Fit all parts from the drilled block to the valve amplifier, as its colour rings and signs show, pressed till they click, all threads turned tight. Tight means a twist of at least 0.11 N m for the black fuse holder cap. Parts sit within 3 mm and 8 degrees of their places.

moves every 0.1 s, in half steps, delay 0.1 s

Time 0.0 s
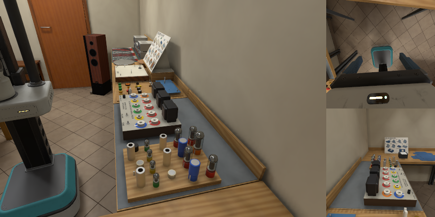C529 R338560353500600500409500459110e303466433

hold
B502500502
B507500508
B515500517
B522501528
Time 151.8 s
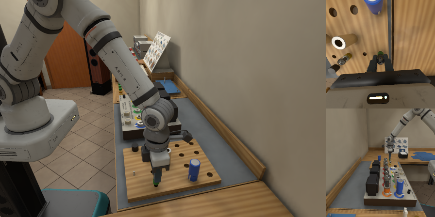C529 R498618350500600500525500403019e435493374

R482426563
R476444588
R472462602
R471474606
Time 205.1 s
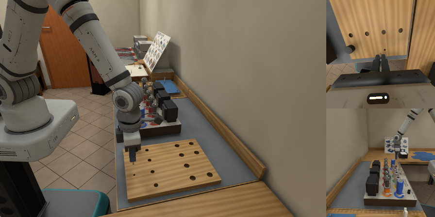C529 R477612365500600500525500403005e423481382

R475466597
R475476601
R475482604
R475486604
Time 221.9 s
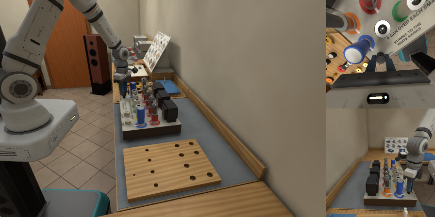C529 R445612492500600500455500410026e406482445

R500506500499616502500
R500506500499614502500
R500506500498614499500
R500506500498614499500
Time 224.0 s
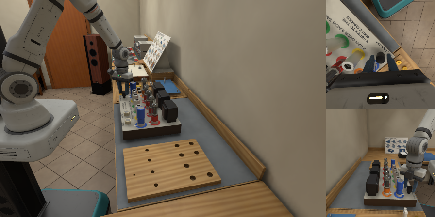C529 R445612492500600500408500540036e406482445

R500504500500396500500
R500500500500388500500
R500498500500386500500
R500498500500388500500
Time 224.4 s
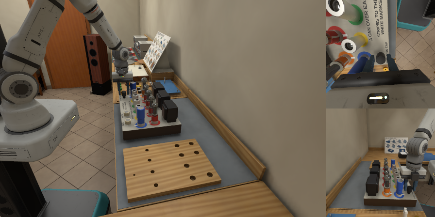C529 R445612492500600500406500466036e406482446

R500500500500388500500
R500500500499388502500
R498500499499388502500
R500500500500386500500
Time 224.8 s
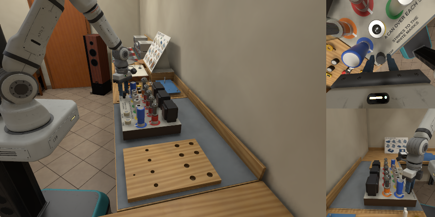C529 R445612492500600500461500408036e406482446

R500498500502386501500
R500498500500388500500
R500500500500388500500
R500500500499388502500
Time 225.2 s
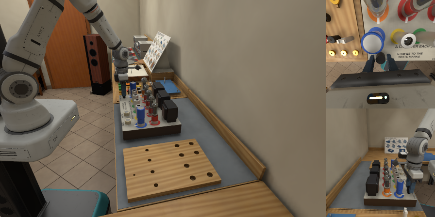C529 R445612492500600500542500409036e406482445

R500500500499388502500
R500500500500388500500
R498498499500386500500
R500498500500386500500
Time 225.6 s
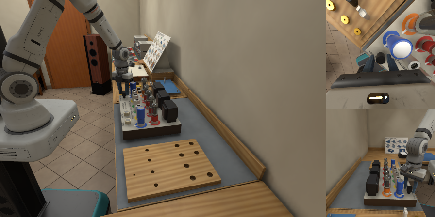C529 R445612492500600500595500469036e406482446

R500500500500388500500
R500500500500388500500
R500498500499388502500
R500498500499388502500
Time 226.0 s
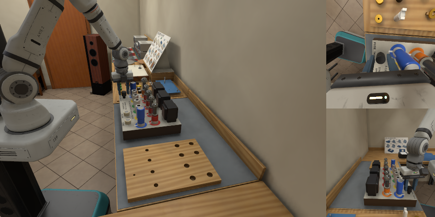C529 R445612492500600500587500549036e406482446

R500500500502386501500
R500500500502386501500
R500498500500388500500
R500500500500388500500
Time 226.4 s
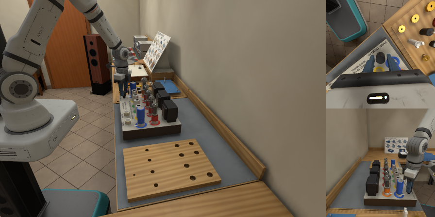C529 R445612492500600500522500598036e406482445

R500500500500388500500
R501500498500390500500
R500498500500424500500
R500498500500468500500
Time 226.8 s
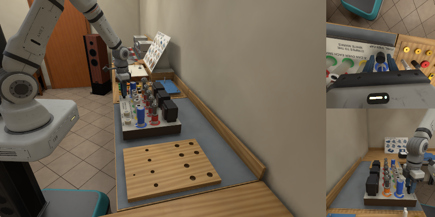C529 R445612492500600500446500584036e406482446

hold
R500500500500500500496
hold
R498500499500500500496
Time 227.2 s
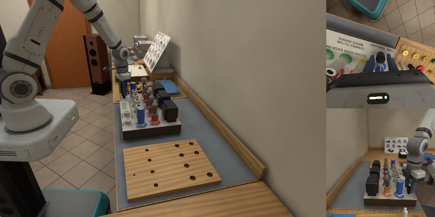C529 R445612492500600500441500581032e406482445

R498500499500500500496
R500500500
R500500500500500500496
hold
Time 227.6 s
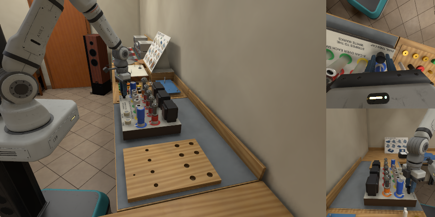C529 R445612492500600500441500581026e406482445

R500500500500500500496
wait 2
R500500500500546500500
R500500500500594500500
R500500500500612500500
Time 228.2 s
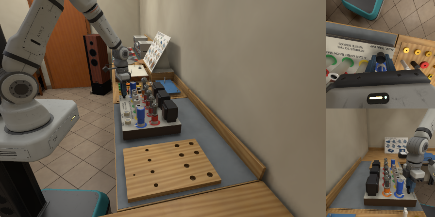C529 R445612492500600500460500592026e406482445

R500502500500612500500
R500502500500614500500
R500502500500614500500
R500502500498614499500
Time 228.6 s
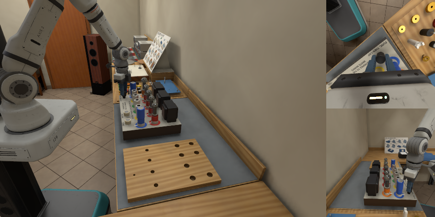C529 R445612492500600500541500591026e406482445

R500502500498612499500
R500502500501612498500
R500502500500614500500
R500502500500614500500
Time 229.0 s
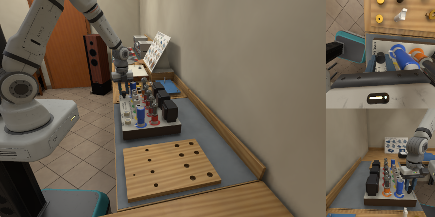C529 R445612492500600500595500532026e406482445

R500502500498614499500
R500502500498614499500
R500502500500612500500
R500502500501612498500
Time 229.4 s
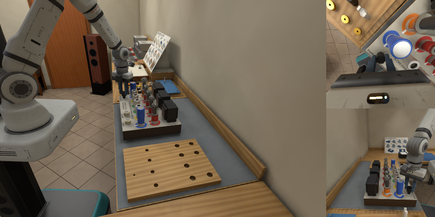C529 R445612492500600500587500451026e406482446

R500502500499614497500
R500502500500614500500
R500502500500612500500
R500502500500612500500
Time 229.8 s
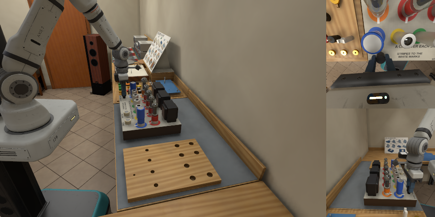C529 R445612492500600500523500403026e406482445

R500502500500614500500
R500502500500614500500
R500502500498614499500
R500502500498614499500
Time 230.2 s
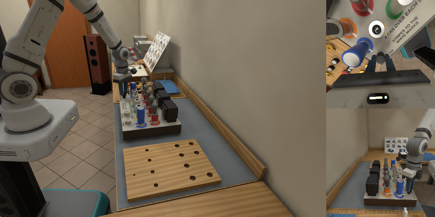C529 R445612492500600500444500417026e406482445

R500502500500612500500
R500502500500612500500
R500502500498614499500
R500502500498610499500
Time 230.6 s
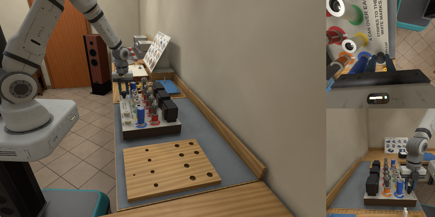C529 R445612492500600500401500486026e406482445

R500502500501600498500
R500502500501562498500
R500502500500524500500
hold
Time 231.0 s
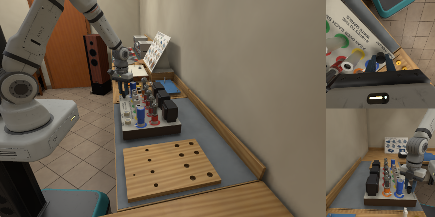C529 R445612492500600500409500542026e406482445

hold
R500502500498498499510
hold
hold
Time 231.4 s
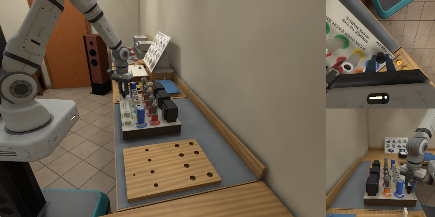C529 R445612492500600500410500543026e406482446

hold
hold
hold
R500500500500476500500
R500500500502432501500
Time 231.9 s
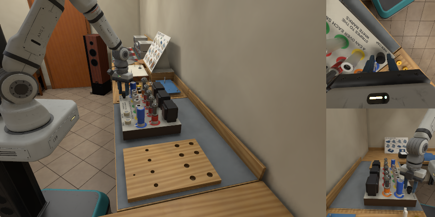C529 R445613492500600499410500543036e406482446

R500498500502400501500
R500498500500388500500
R500500500500388500500
R500500500500388500500
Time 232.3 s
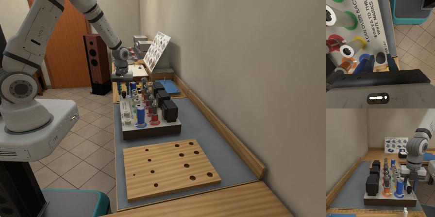C529 R445612492500600500402500481036e406482446

R500500500500388500500
R500498500499388502500
R500500500499388502500
R500500500500386500500
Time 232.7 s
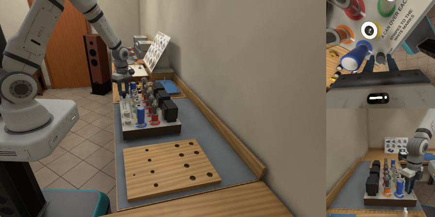C529 R445612492500600500447500415036e406482446

R500500500500386500500
R500498500500388500500
R500500500499388502500
R500500500499388502500
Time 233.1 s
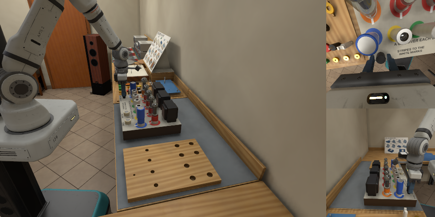C529 R445612492500600500527500404036e406482446

R500500500502388501500
R500500500502388501500
R498498499500388500500
R500498500500386500500
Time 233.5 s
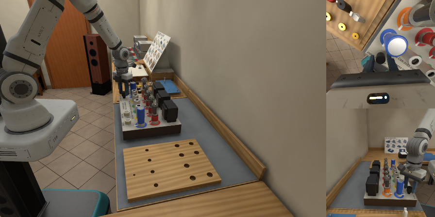C529 R445612492500600500589500454036e406482446

R500500500500386500500
R500500500500388500500
R500500500500388500500
R500500500500388500500
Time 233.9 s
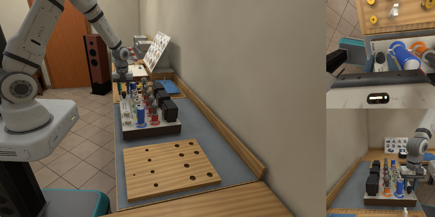C529 R445612492500600500594500535036e406482446

R500500500500388500500
R500500500500388500500
R500498500500388500500
R500498500500388500500
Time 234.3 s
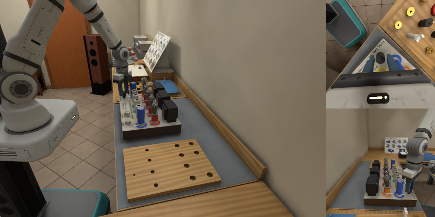C529 R445612492500600500538500592036e406482446

R500500500500388500500
R500500500500386500500
R498500499499412502500
R498498499500456500500
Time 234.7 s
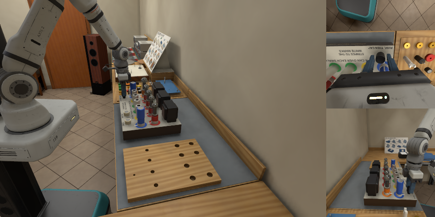C529 R445612492500600500458500591036e406482446

R500500500500488500500
hold
R500500500500500500496
hold
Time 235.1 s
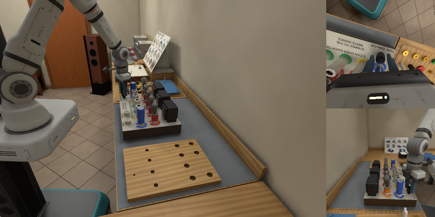C529 R445612492500600500441500581036e406482446

hold
R500500500500502500496
hold
R500500500500500500496
